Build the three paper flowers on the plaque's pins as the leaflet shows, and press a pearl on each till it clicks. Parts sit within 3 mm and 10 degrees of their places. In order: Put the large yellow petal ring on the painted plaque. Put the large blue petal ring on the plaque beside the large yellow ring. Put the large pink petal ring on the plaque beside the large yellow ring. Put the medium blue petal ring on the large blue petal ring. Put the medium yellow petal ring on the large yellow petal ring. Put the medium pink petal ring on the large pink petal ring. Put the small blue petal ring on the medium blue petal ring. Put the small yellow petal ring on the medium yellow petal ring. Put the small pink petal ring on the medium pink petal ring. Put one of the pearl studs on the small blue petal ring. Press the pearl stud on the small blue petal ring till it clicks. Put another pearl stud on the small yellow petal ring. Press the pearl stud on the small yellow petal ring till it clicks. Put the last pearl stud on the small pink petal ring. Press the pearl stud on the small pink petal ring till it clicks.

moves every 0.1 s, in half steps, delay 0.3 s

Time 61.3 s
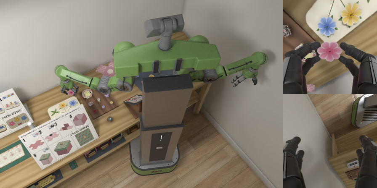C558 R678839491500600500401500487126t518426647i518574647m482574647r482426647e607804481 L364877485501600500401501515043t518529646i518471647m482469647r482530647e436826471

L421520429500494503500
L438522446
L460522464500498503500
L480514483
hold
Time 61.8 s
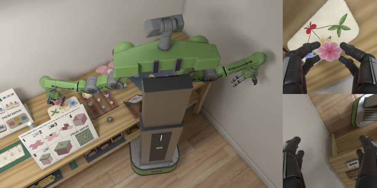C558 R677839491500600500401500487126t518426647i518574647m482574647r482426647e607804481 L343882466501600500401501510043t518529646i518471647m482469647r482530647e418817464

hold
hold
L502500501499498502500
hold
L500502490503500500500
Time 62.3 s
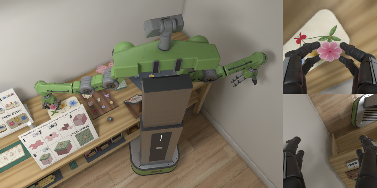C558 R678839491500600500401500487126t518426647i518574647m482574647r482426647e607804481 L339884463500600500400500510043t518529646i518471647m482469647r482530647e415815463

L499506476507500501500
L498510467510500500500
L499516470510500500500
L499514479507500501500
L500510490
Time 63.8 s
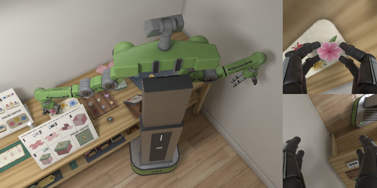C558 R677839491500600500401500487126t518426647i518574647m482574647r482426647e607804481 L338889456500600507400499509043t518529646i518471647m482469647r482530647e414815458

hold
hold
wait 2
L502498501
hold
hold
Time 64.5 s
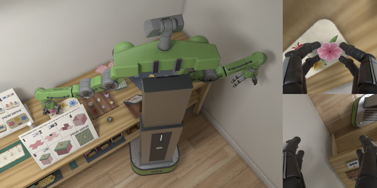C558 R677839491500600500401500487126t518426647i518574647m482574647r482426647e607804481 L338889457500600507400499509042t518529646i518471647m482469647r482530647e414816458

hold
L501500498
L501504498
L502506501
L502510501
L500514500
L501516498
L503516500
L503510500
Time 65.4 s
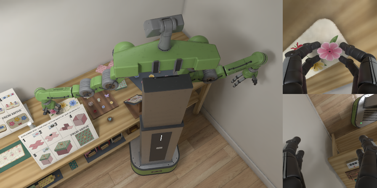C558 R677839491500600500401500487126t518426647i518574647m482574647r482426647e607804481 L338891457500600507400499509042t518529646i518471647m482469647r482530647e414815458

Lt500501501i500499500
Lt500501500
hold
hold
hold
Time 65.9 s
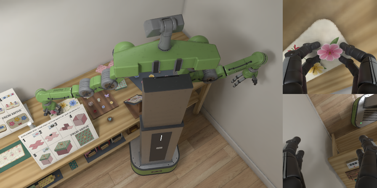C558 R678839491500600500401500487126t518426647i518574647m482574647r482426647e607804481 L338894457500600507400499509043t518530647i518471646m482470647r482530647e413815458

L500500500
Li500499501
hold
hold
L503500500i500499500
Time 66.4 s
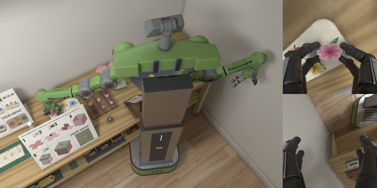C558 R678839491500600500401500487126t518426647i518574647m482574647r482426647e607804481 L338894457500600507400499509044t518530646i518470646m482470647r482530647e413815458

hold
Lt500504500i500494500m500496500r500504500
Lt500509500i500487500m500490500r500511500
Lt500509500i500485500r500511500
Li500486500r500507500
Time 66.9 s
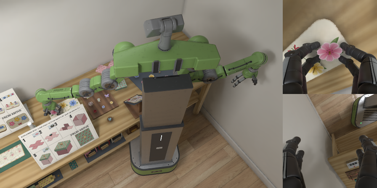C558 R678839491500600500401500487126t518426647i518574647m482574647r482426647e607804481 L339894457500600507400499509045t518531646i518470646m482470647r482530647e414815458

hold
hold
L500496500
L500484500i500499500
L500472500i500503500
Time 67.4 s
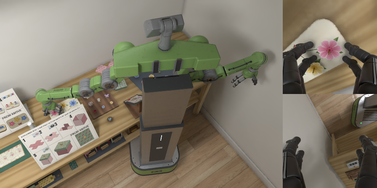C558 R678839491500600500401500487126t518426647i518574647m482574647r482426647e607804481 L338894457500600507400499509069t518540646i518455646m482461647r482540647e414815458

L503466500i500506500
L503472500
Li500504500
L503496500
hold
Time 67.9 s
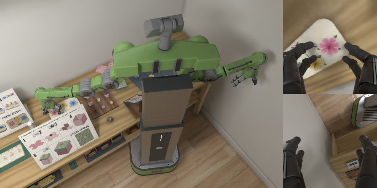C558 R677839491500600500401500487126t518426647i518574647m482574647r482426647e606804481 L338888457499600507400499509066t518540646i518458646m482460647r482540647e415816459

L500498500
L500498500
L506494502t500497500i500504500m500503500r500497500
L517480511t500499500i500502500m500502500r500498500
L529466524i500501500m500501500r500499500
L554468547498500499500t500499500i500502500m500502500r500498500
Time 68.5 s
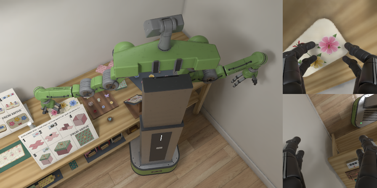C558 R677839491500600500401500487126t518426647i518574647m482574647r482426647e607804481 L338887457500600507400499509064t518540646i518460646m482461647r482540647e415816459

L576476565498500499500
L584484577t500499500i500501500r500499500
L583490582498500499500m500500499
L580494582t500499500
L579496583
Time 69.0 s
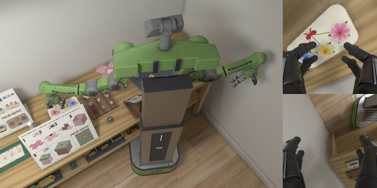C558 R677839491501600500401501487126t518426647i518574647m482574647r482426647e606804481 L351880467499600506400499509059t518537646i518463646m482463647r482537647e430825465

L579496583
L578496585500502497500
L578496585m500500501
L578496585500500497500
L579496586
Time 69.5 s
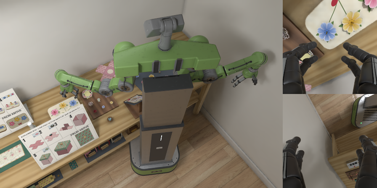C558 R678839491501600500401501487126t518426647i518574647m482574647r482426647e606804481 L372879489499600505400499509058t518537646i518463646m482463646r482537647e448832471

L578496585
L578494585498500499500
L577492582
L581492580
L583494579
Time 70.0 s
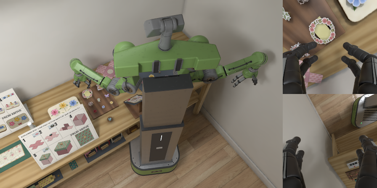C558 R678839491500600500401500487126t518426647i518574647m482574647r482426647e606804481 L392877511499600504400499509058t518537646i518463646m482463647r482537647e459834475

L587494574
L588494570
L591494565
L595496561500500497500
L600498552
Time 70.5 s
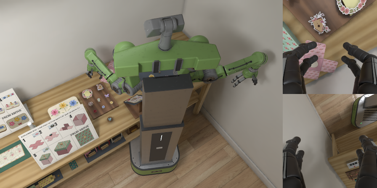C558 R678839491500600500401500487126t518426647i518574647m482574647r482426647e606804481 L415875532499600503400499509058t518537646i518463646m482463647r482537647e466835477

L605500543498502499500
L608504532
L610508521
L612512509
L611516498500500497500
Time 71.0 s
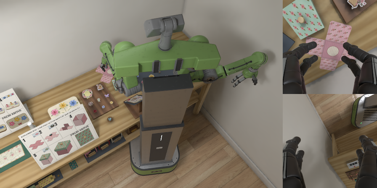C558 R678839491500600500401500487126t518426647i518574647m482574647r482426647e606804481 L441875546499600501400499510058t518537646i518463646m482463647r482537647e472836478

L610524487
L607530480
L601536472500500497500
L588538469
L563540474
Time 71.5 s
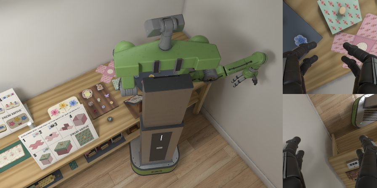C558 R678839491500600500401500487126t518426647i518574647m482574647r482426647e606804481 L470879547499600501400499510058t518537646i518463646m482463647r482537647e478840472

L538534482500500497500
L518520491
hold
hold
L497500497498500499500
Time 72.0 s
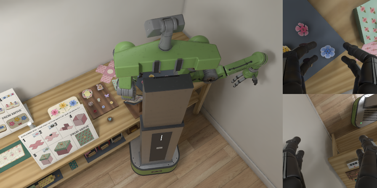C558 R678839491500600500401500487126t518426647i518574647m482574647r482426647e606804481 L488888541499600500400499510058t518537646i518463646m482463647r482537647e478843466

hold
hold
hold
hold
L496500499
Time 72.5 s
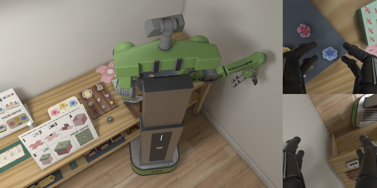C558 R678839491500600500401500487126t518426647i518574647m482574647r482426647e607804481 L488889541500600500400500510058t518537646i518463646m482463647r482537647e478843466

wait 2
L498512499t500499500i500501500m500501500r500499500
L498526499t500495500i500505500m500505500r500495500
L498528499500498500500
L498520499t500499500i500501500m500501500r500499500
Lt500499500i500502500m500502499r500498499
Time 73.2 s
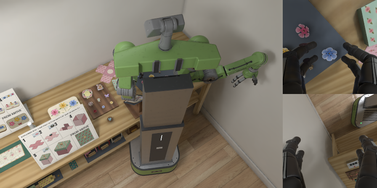C558 R678839491500600500401500487126t518426647i518574647m482574647r482426647e607804481 L488891541500600500400500510056t518535646i518464646m482464647r482536647e478844466

L498502499r500499500
Li500502500m500503500r500497500
Lt500499500m500502500r500498500
Lt500498500i500502500r500498500
Lt500495500i500505500m500505500r500495500
L500500497
Lt500499500i500502500m500502500r500498500
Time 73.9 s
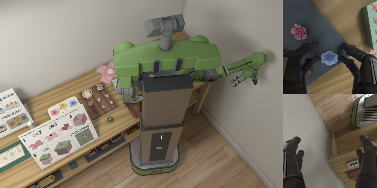C558 R678839491500600500401500487126t518426647i518574647m482574647r482426647e607804481 L488894541500600500400500509048t518532646i518468646m482469646r482531647e478844466

L498500499t500499500i500502500m500502500r500498500
Lt500499500
hold
hold
Lm500501500r500499500
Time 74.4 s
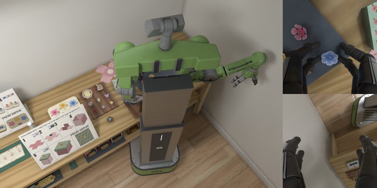C558 R678839491500600500401500487126t518426647i518574647m482574647r482426647e607804481 L488894541500600500400500509039t518528646i518472646m482473646r482527647e478844466

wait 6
L498496499
L498492499
L498486499r500498499
L498484499m500502500
L498480499
L498480499
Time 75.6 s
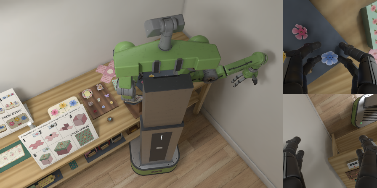C558 R678839491500600500401500487126t518426647i518574647m482574647r482426647e607804481 L488893541500600500400500509038t518527646i518473646m482473647r482527647e478844466

L498488499r500498500
hold
hold
L485482503
L467466509
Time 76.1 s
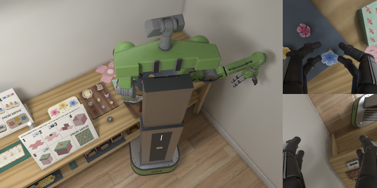C558 R678839491500600500401500487126t518426647i518574647m482574647r482426647e607804481 L488889541500600500400500509038t518527646i518473646m482473647r482527646e478843467

L438460519500498500500
L411462525500496500500r500498500
L395468527500496500500
L390476523500496500500m500503499
L386482515500496503500
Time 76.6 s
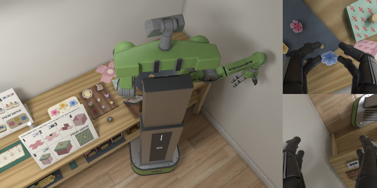C558 R678839491500600500401500487126t518426647i518574647m482574647r482426647e607804481 L476882545500600500400500507038t518527646i518473646m482473647r482527647e478841471

L385488504500496503500
L386492491500496503500
L387496479502496501500
L392498465502496501500
L395500452500496503500
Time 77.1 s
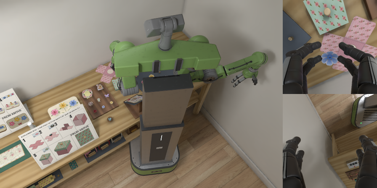C558 R678839491500600500401500487126t518426647i518574647m482574647r482426647e607804481 L447877548501600500400501504038t518527646i518473646m482474646r482527647e472837479

L401502441499496502500m500502500
L406502432499496502500
L412502424500496503500
L419504420
L420504415499496502500
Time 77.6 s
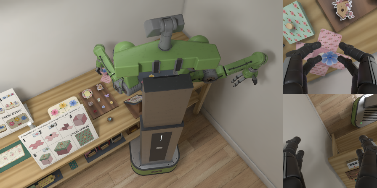C558 R678839491500600500401500487126t518426647i518574647m482574647r482426647e607804481 L420877535501600500400501500038t518527646i518473646m482473647r482527647e466836478

L422504415499496502500
L425502412499496502500
L426502410499496502500r500497499
L427502409499496502500
L429504410499496502500m500502499
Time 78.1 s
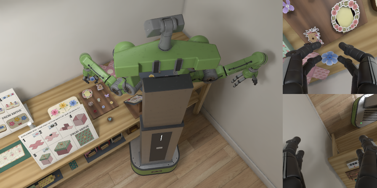C558 R678839491500600500401500487126t518426647i518574647m482574647r482426647e607804481 L399878514501600501400501497038t518527646i518473646m482473647r482527647e462835474

L430506409499496502500
L430506409499496502500
L432508410499496502500
L435512415m500502500
L450520435499498502500
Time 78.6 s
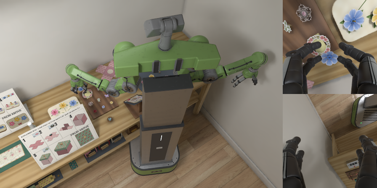C558 R678839491500600500401500487126t518426647i518574647m482574647r482426647e607804481 L381879490501600501400501493038t518527646i518473646m482473646r482526646e453834470

L466522456497498503500
L484514479
Lr500498500
hold
L502500501
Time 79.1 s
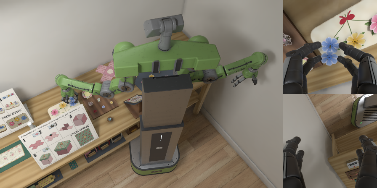C558 R677839491500600500401500487126t518426647i518574647m482574647r482426647e607804481 L369884475500600500400500491038t518527646i518473646m482473647r482526646e445833467

hold
Lt500498500i500502500m500501500r500499500
L499506492i500503499m500504499r500496499
L501512483
L503514484
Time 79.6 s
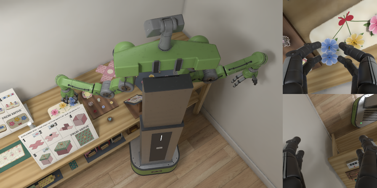C558 R678839491500600500401500487126t518426647i518574647m482574647r482426647e607804481 L369884475499600500400499491037t518526646i518473646m482473647r482527647e445833467

L503514490i500500501m500502500r500499500
L501512496
L500508497r500498500
L500506500m500503500
L500504500
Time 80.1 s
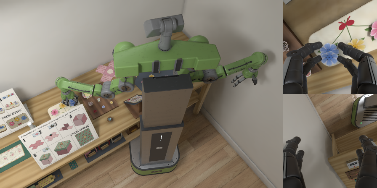C558 R678839491500600500401500487126t518426647i518574647m482574647r482426647e607804481 L369887472500600500400500491034t518525646i518475646m482473647r482527647e446834466

L500504500r500497500
L500504500m500503500
Lm500501500
Lr500501500
Lm500499500r500501500
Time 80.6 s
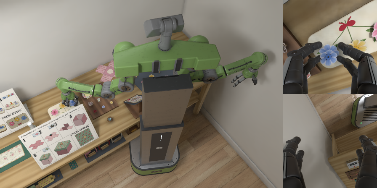C558 R678839491500600500401500487126t518426647i518574647m482574647r482426647e607804481 L369889472500600500400500491034t518525646i518475647m482476647r482524647e446834466

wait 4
L503498500
hold
hold
hold
L500492513501502498500t500496500i500505500m500506500r500494500
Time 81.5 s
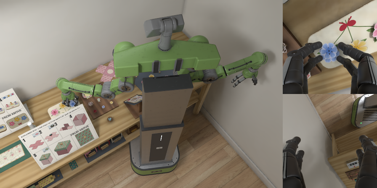C558 R678839491500600500401500487126t518426647i518574647m482574647r482426647e607804481 L370889472499600500400499491034t518525646i518475647m482475647r482525647e446834466

L501484527501506498500
L501476543500512500500t500496500i500505500
L503476549500514500500t500499500i500502499m500502499r500498499
L503490544500512500500t500498500i500504499m500504499r500496499
L502508533500508500500i500502500m500501500r500499500
L502522517i500503499m500503499r500497499
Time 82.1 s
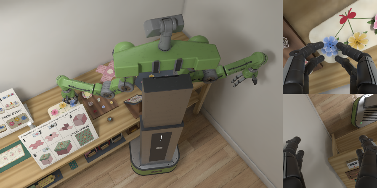C558 R678839491500600500401500487126t518426647i518574647m482574647r482426647e607804481 L370885479500600500400500497025t518521646i518480647m482481647r482519647e445833469

L499526504500502500500t500498499m500503499r500497499
L500528500t500499500i500501500m500501500r500499500
L501524498t500499500i500502500m500502500r500498500
L501514493t500499500m500501500
L500504487t500500501i500499501m500498501r500502501
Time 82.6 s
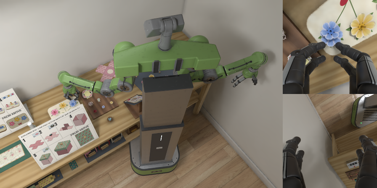C558 R678839491500600500401500487126t518426647i518574647m482574647r482426647e607804481 L370889485500600500400500502019t518519646i518483645m482484645r482516646e445834470

L500500484
L500500484
L500500484
L501500486i500499500
L500500487
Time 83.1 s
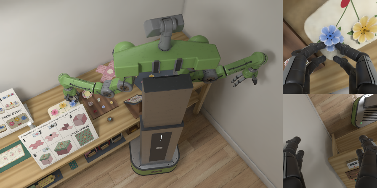C558 R678839491500600500401500487126t518426647i518574647m482574647r482426647e607804481 L370891482500600500400500502019t518518647i518483647m482483647r482517647e446835469

L499498486
L500498484
L500500484
L499500486
L499500486
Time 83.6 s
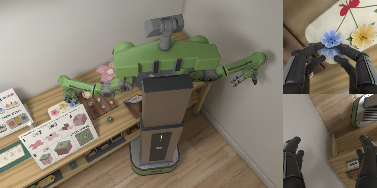C558 R678839491500600500401500487126t518426647i518574647m482574647r482426647e607804481 L370891479500600500400500502020t518518647i518482647m482482647r482518647e446835468

L500500484
L500500484
L500498484
L500498484
L498500483m500501499
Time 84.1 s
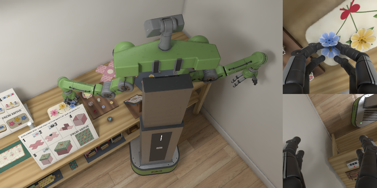C558 R678839491500600500401500487126t518426647i518574647m482574647r482426647e607804481 L370892475500600500400500502020t518518647i518482647m482481647r482518647e446835467

L497498487
L498488499
L501476506
L501464496
L499456479
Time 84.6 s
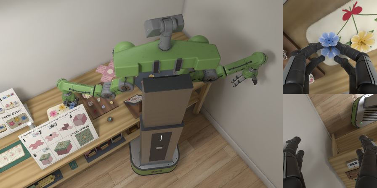C558 R678839491500600500401500487126t518426647i518574647m482574647r482426647e607804481 L370891472500600500400500502020t518518647i518482647m482481646r482518647e446834466

L500464469
L500478469501500498500
L501490480
hold
hold
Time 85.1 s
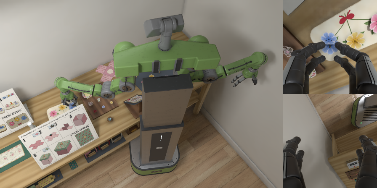C558 R678839491500600500401500487126t518426647i518574647m482574647r482426647e606804481 L370882468500600500400500502020t518518647i518482647m482482646r482518647e445832465

hold
Lt500505500i500495500m500495501r500505500
Lt500511500i500489500m500489501r500511500
Lt500515500i500484500m500484501r500516500
Lt500513500i500486500m500486500r500514500
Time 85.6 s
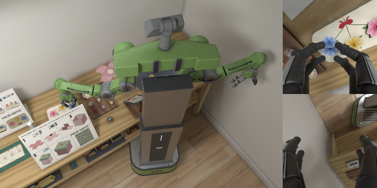C558 R678839491500600500401500487126t518426647i518574647m482574647r482426647e607804481 L370881466500600500400500502020t518518647i518482647m482482646r482518647e445832465

hold
hold
hold
hold
hold
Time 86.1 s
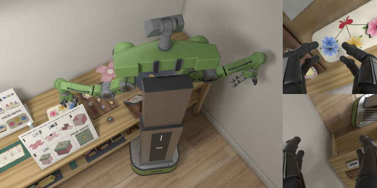C558 R678839491500600500401500487126t518426647i518574647m482574647r482426647e607804481 L370881466500600500400500502054t518535647i518465647m482465647r482535647e445832465

hold
L499502494500502500500
L500508484500504500500
L501512477500504500500
L501512477500504500500
L501514477500504500500
L501518480499506502500
L501520486499506502500
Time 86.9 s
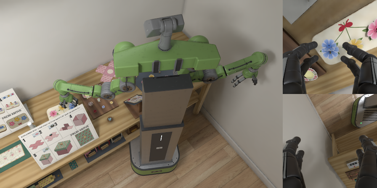C558 R678839491500600500401500487126t518426647i518574647m482574647r482426647e607804481 L370883463500600500400500505055t518536647i518465647m482464647r482535647e445832463

L499524492500504500500
L501526496500504500500
L501526498
L501518498
L500508500
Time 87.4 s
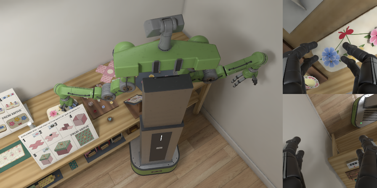C558 R678839491500600500401500487126t518426647i518574647m482574647r482426647e607804481 L370889459500600500400500509055t518536647i518465647m482464647r482535647e446834463

hold
hold
hold
Lt500494500i500505500m500505500r500495500
hold
L500502500t500494500i500505500m500505500r500495500
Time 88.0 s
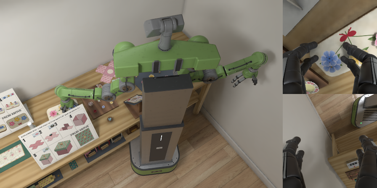C558 R678839491500600500401500487126t518426647i518574647m482574647r482426647e607804481 L370892459500600500401500510055t518536647i518465647m482464647r482535647e446834463

Lt500496500i500505500m500505500r500494500
Lt500497499i500502499m500502499r500497499
Lt500497499i500502499m500503499r500497499
Li500502500
Lt500500501m500502500r500499500
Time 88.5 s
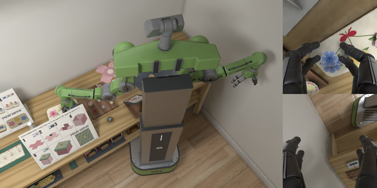C558 R678839491500600500401500487126t518426647i518574647m482574647r482426647e607804481 L370892459500600500401500510041t518528647i518471647m482471647r482528647e446834463

Lt500500501
Lt500501500
hold
hold
hold
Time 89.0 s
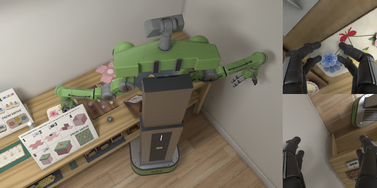C558 R678839491500600500401500487126t518426647i518574647m482574647r482426647e607804481 L370892459500600500401500510038t518527647i518473647m482473646r482527646e446834463

hold
L501498498
L501496498
L500494497
L501490496
L501484496
L500480497
